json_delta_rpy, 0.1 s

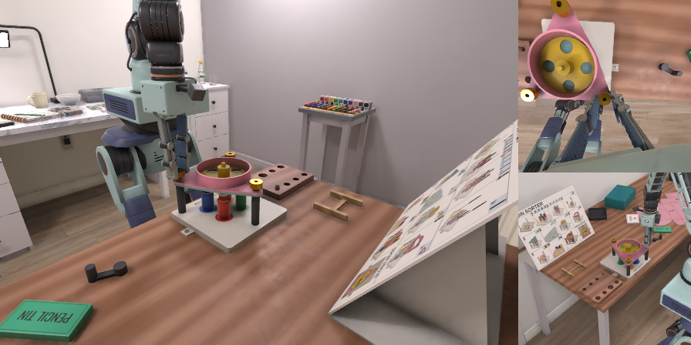R 389 -174 911, 0 0 -100, 31 -95 0, 27. Base. Camera 895 -495 1153, -59 70 -40, 76 65 2

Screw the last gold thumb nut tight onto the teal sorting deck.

{"arm": {"position": {"x": -0.4, "y": -0.2, "z": 0.0}, "rotation": {"roll": -0.2, "pitch": 0.2, "yaw": -11.8}, "grip": 0.15}}
